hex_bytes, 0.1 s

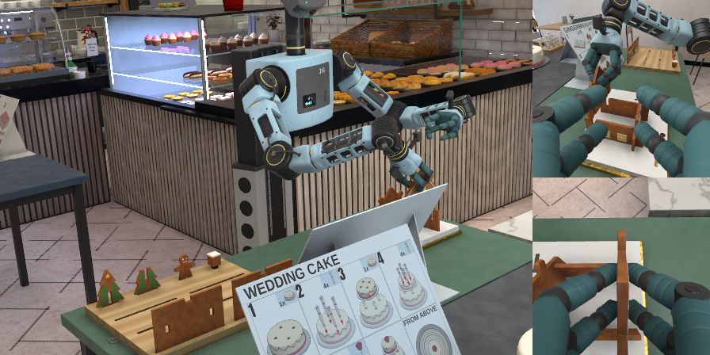R 393 584 1882, 50 76 41, 63 0 -78, 1, tips 19 -8 131, 19 9 131, -19 9 131, -19 -8 131. L 489 490 2108, -58 15 -80, -81 -1 59, 23, tips 18 20 131, 19 -20 131, -19 -20 131, -19 20 131. Base. Camera 736, -1 28 96, 100 5 0

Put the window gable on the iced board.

7E680281C800800800FFF800800800800800800800800800800800800800800800800800800C9F800800800800800800800800800800800800800800800
